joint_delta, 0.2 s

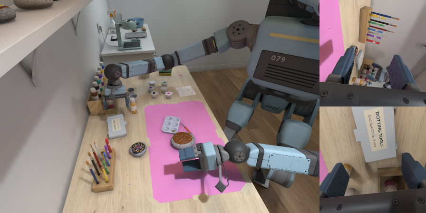R joints 41 55 -22 74 62 -96 125, 645 -639 859, 16 7 -98, 81 -58 9, 94. L joints 59 2 -71 70 -155 20 -59, 728 -190 876, 61 -75 -23, 15 -18 97, 62. Torso joints 195. Camera 1045 -39 1397, -61 -49 -63, -61 79 -3

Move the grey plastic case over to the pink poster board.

R496493497486491517499500 L454477544467482473451500
